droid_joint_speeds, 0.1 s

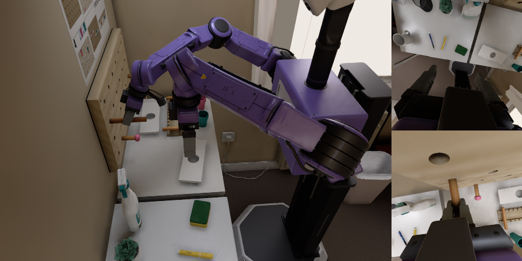R joints 119 14 60 68 -52 -76 71, 674 -76 1052, 43 0 -90, 0 -100 0, 18. L joints 151 37 54 94 -6 -117 83, 458 185 1188, 0 0 -100, 0 -100 0, 94. Torso joints 724. Base. Camera 467 749 1723, -4 -74 -67, -100 7 -2

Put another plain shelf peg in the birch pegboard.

[-0.11, -0.13, 0.04, -0.36, 0.08, -0.07, -0.17, 1.00, 0.00, 0.00, 0.00, 0.00, 0.00, 0.00, 0.00, 0.00, 0.000, 0.000, 0.000, 0.00]
